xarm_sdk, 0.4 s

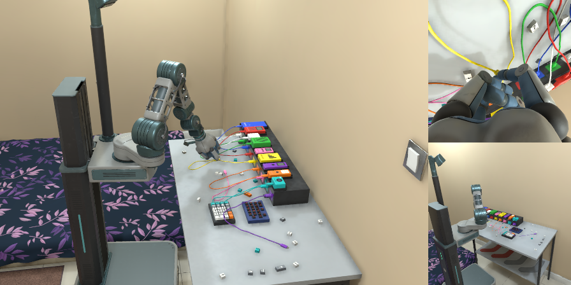R 452 164 56, 48 24 -85, 76 37 53, 0, tips 0 21 128, 8 0 153, 0 -19 95, -7 0 152. Base. Camera 322 -1707 1115, 6 89 -46, 100 -6 2
arm.set_servo_cartesian([452.1, 164.4, 55.8, 147.7, -0.4, 116.3])
arm.set_gripper_position(0)
arm.move_thumb(0.0, 21.5, 128.0)
arm.move_index(7.5, 0.0, 152.5)
arm.move_middle(0.0, -18.7, 95.3)
arm.move_ring(-7.3, 0.0, 152.2)
base.move(0.0, 0.0, 0.0)

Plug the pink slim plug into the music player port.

arm.set_servo_cartesian([424.9, 162.5, 37.7, 148.0, -0.2, 114.7])
arm.move_thumb(0.0, 27.4, 121.6)
arm.move_index(-9.4, 0.0, 140.8)
arm.move_middle(0.0, -23.3, 98.0)
arm.move_ring(9.6, 0.0, 140.2)
base.move(-0.1, 0.0, 0.0)
